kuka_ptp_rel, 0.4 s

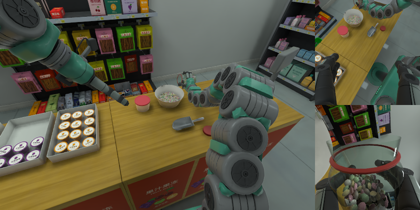R joints 11 15 12 28 -28 -21 5, 862 -387 172, 100 -5 -5, 4 -20 98, 44, tips 0 -36 144, 12 24 144, -12 26 145. L joints -20 -6 11 25 -2 25 59, 401 55 445, 27 -45 -85, -81 -59 5, 126, tips 0 75 145, 12 -74 147, -12 -74 147. Camera 32 -17 699, 73 -16 -66, -21 -98 0

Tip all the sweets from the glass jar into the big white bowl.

R: PTP_REL {A1 1.75, A2 0.04, A3 -5.23, A4 0.36, A5 6.28, A6 -0.88, A7 -12.63}
R: GRIP(29.1)
